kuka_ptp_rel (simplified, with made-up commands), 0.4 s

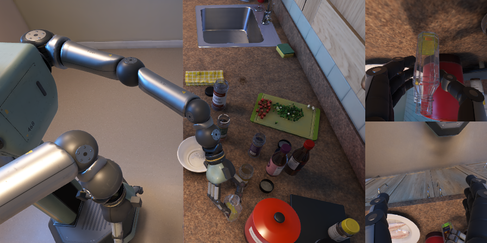R joints 137 47 -126 116 -78 28 63, 470 -274 172, 0 0 -100, 0 100 0, 126, tips 0 -75 145, 23 74 147, 0 74 147, -23 74 147. L joints 85 -7 -83 34 -48 5 -20, 767 -179 78, 37 -59 -72, 85 52 1, 34, tips 0 26 145, 23 -25 146, 0 -26 147, -23 -25 147. Torso joints 734. Camera 651 -460 828, -7 62 -78, 100 8 -2

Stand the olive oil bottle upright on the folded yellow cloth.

L: PTP_REL {A1 -0.17, A2 0.66, A3 0.22, A4 1.13, A5 -0.05, A6 -0.48, A7 0.16}
L: GRIP(19.3)
